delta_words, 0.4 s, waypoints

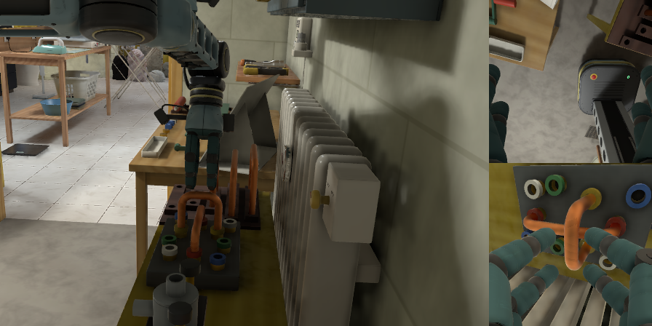R -61 284 796, 0 93 -37, 0 37 93, 23, tips 19 -20 131, 19 19 131, -19 19 131, -19 -19 131. L -154 81 1227, 0 100 0, 28 0 -96, 112, tips 19 66 131, 19 -66 131, -19 -66 131, -19 66 131. Base. Camera 1119, 2 30 96, 100 -6 0

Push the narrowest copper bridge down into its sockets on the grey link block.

R down 2 close 18t500509500i500490500m500491500r500508500 L right 0 tipaway 0 B500500500
